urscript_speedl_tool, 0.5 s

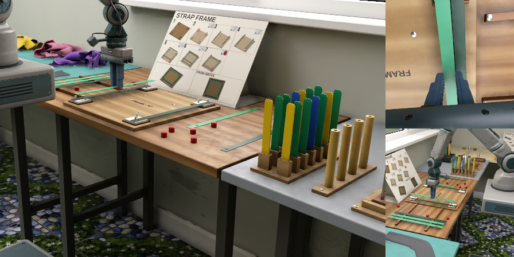R -235 367 1588, 1 100 0, -72 1 70, 18. Base. Camera 422, 1 31 95, 100 -3 0

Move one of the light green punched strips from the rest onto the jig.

speedl(in_tool([0.000, 0.000, 0.029, 0.00, 0.00, 0.00]), a=5)
rq_move(255)
set_base([0.000, 0.000, 0.000])
